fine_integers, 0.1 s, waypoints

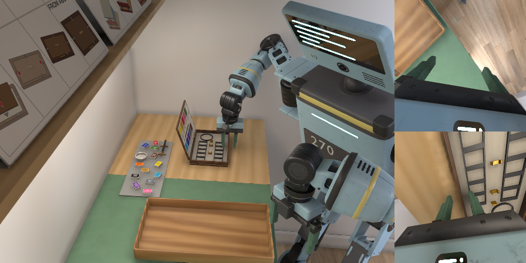R 134 -493 29, -2 -1 -100, 78 -63 -1, 38. L 470 168 244, 0 0 -100, 0 100 0, 110. Base. Camera 1054 619 949, -48 -71 -51, -83 56 1
13438,-49340,2867,28356,13475,-408,3772,46953,16803,24367,-22,31413,-6,11000,0,0,0

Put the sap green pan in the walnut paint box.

13438,-49340,3467,28362,13495,-421,3769,46970,16786,24357,-22,31415,-4,11000,10,1,5
